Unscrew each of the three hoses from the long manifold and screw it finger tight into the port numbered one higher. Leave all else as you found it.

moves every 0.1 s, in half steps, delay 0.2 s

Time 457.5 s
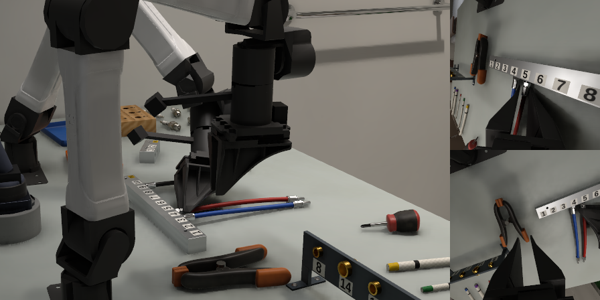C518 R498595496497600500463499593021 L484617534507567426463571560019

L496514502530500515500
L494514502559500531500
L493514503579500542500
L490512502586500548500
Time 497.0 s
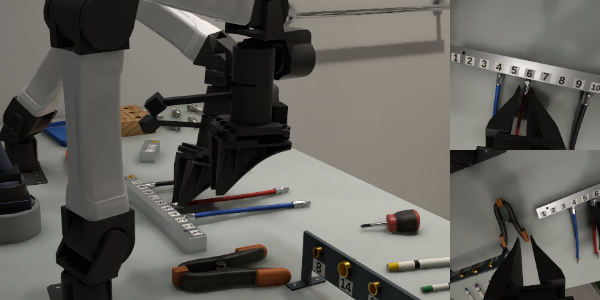C518 R498595496497600500463499593021 L481616540479595478450508586019

L502502499495500498500
L500500496466502482500
L499498494439502465500
L497498493419502454497
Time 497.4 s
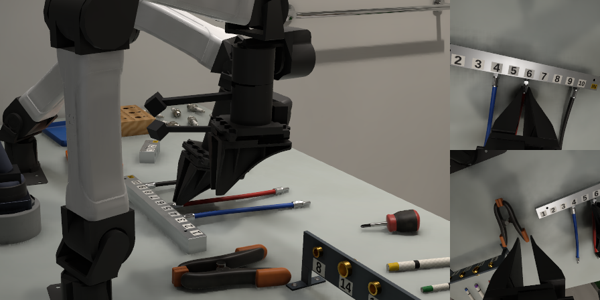C518 R498595496497600500463499593021 L481616541471595493449491586009

L497494493411502449500
L494492492408502448500
L496490491411502451500
L497490493431502462500
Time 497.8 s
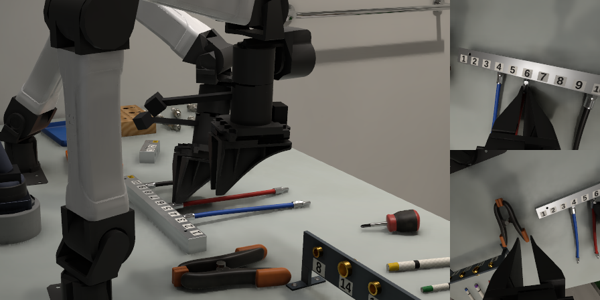C518 R498595496497600500463499593021 L481616541492589456452536580009

L496490491457504475510
L499494492482504488500
L501500491503502501500
L499506494531502517500
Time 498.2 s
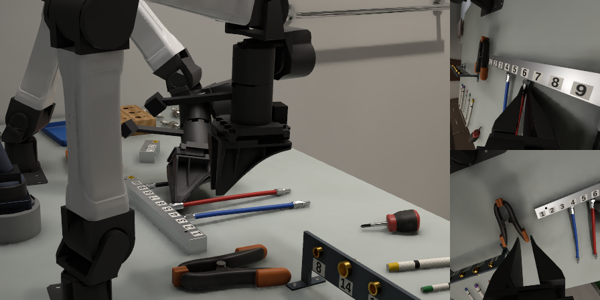C518 R498595496497600500463499593021 L481615541509564424465573558009

L500510496560500533500
L503508497579500542500
L499508498589500549500
L496506502589500551500
